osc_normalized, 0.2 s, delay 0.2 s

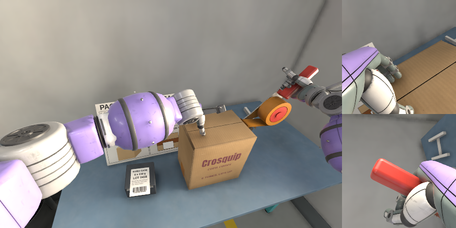R 578 -582 428, 92 28 28, 39 -67 -63, 0, tips 25 32 124, 20 33 97, 5 36 69, -10 38 69. L 528 -241 284, 0 -33 -94, -97 24 -8, 56, tips 17 -17 124, 21 -88 126, 4 -88 125, -12 -86 122. Base. Head -15 38. Camera 136 -23 681, 76 -20 -61, -26 -97 0

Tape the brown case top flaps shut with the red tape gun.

[0.007, 0.080, 0.087, -0.142, -0.004, -0.007, 1.00, 0.000, 0.000, 0.000, 0.000, 0.000, 0.000, 0.000, 0.000, 0.000, 0.000, 0.000, 0.000, 0.000, 0.000, 0.000, 0.000, 0.000, 0.000, -0.39, 0.000, 0.000, 0.000, 0.000, 0.000, 0.000, 0.000, 0.000, 0.000, 0.000, 0.000, 0.000, 0.000, 0.000, 0.000, 0.000, 0.000]
